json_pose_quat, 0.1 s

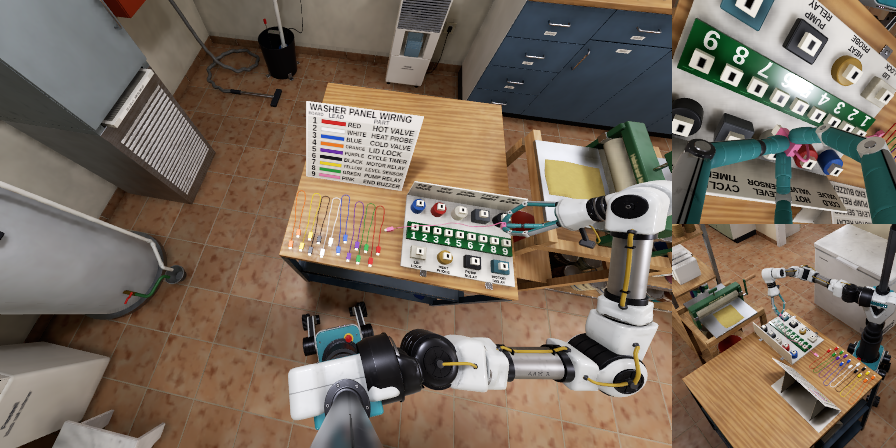R 370 -615 179, 22 30 -93, 33 87 37, 5, tips 0 -1 198, 11 6 200, -12 6 200. Base. Head -11 69. Camera 217 -22 882, 35 -6 -93, -19 -98 -1
{"arm": {"position": [0.370, -0.615, 0.179], "rotation": [0.081, 0.187, 0.963, 0.174], "gripper": 0.005, "thumb": [0.000, -0.001, 0.198], "index": [0.011, 0.006, 0.200], "middle": [-0.012, 0.006, 0.200]}, "base": [0.000, 0.000, 0.000], "head": [-0.195, 1.200]}

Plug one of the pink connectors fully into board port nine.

{"arm": {"position": [0.354, -0.653, 0.129], "rotation": [0.045, 0.187, 0.973, 0.127], "gripper": 0.008, "thumb": [0.000, 0.001, 0.196], "index": [-0.016, 0.000, 0.189], "middle": [0.014, 0.000, 0.189]}}
